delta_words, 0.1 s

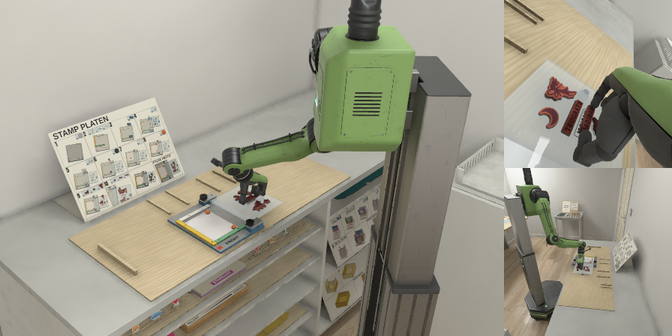R 17 1034 1629, -1 100 1, 69 0 73, 24, tips 16 20 106, 17 74 107, 7 45 63, -11 44 55. Base. Camera 1067, 1 49 87, 100 -2 0

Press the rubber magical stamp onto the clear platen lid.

R down 2 near 1 tipaway 0 close 15t500505499i501495498m500500500r500500500 B500500500
